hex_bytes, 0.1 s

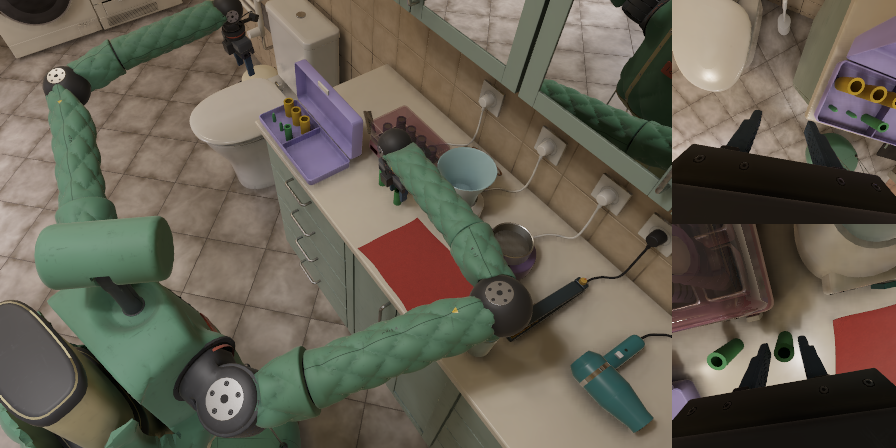R 144 1121 908, 12 99 8, 53 0 -85, 39. L -329 1012 1360, 6 100 5, 60 0 -80, 60. Base. Camera 1990, -3 81 58, 100 3 0

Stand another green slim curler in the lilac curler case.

800800800800800800E16800800800800800800739800800800
